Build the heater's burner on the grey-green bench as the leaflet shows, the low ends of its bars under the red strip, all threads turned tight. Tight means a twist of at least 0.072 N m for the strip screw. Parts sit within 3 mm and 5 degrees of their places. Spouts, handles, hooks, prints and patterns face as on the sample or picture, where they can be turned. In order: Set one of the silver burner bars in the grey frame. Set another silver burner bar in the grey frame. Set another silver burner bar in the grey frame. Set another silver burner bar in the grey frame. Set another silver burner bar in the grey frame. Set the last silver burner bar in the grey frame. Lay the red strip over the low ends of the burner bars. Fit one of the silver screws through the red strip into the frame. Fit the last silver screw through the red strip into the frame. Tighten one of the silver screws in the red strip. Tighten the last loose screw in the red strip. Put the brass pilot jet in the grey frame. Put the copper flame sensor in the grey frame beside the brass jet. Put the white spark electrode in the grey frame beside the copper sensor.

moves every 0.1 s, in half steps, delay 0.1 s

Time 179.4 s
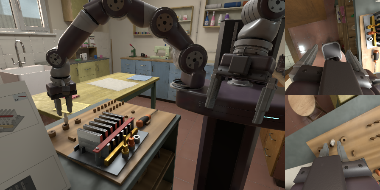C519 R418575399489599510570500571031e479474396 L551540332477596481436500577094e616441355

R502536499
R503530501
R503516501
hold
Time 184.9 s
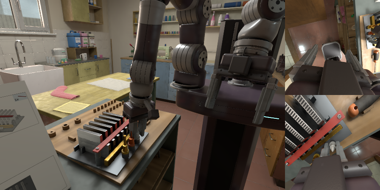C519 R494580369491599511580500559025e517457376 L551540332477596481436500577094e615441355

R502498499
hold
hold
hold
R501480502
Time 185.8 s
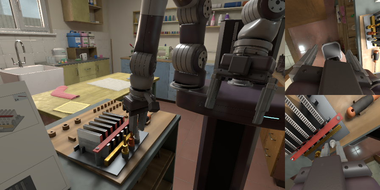C519 R494570369491599511580501560025e523448382 L551541332477596481436500577094e615441355

R502402499494468492540
R504404498492460488536
R505412497492458488500
R504432498493466490500
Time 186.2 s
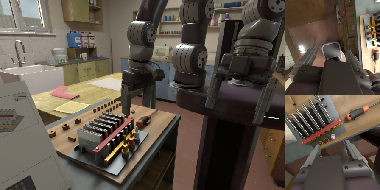C519 R495550368495600504563500577094e536439394 L551540332477596481436500577094e615441355

R502452499496476491500
R501474497
hold
hold
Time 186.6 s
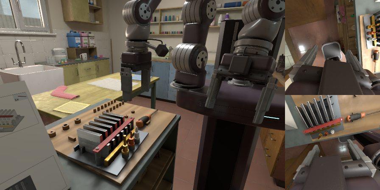C519 R495541368499600500551500586094e539438397 L551540332477595481436500577094e615441355

hold
hold
hold
hold
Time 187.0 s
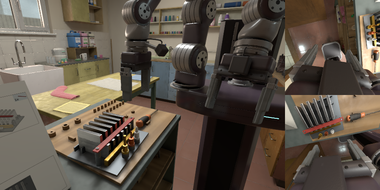C519 R495541368500600500552500586094e539438397 L551540332477595481436500577094e615441355

hold
hold
hold
hold
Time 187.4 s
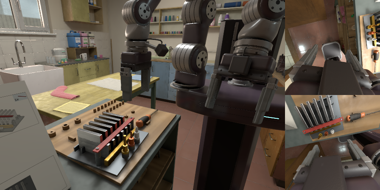C519 R495541368500600500552500586094e539438397 L551540332477595481436500577094e615441355

done
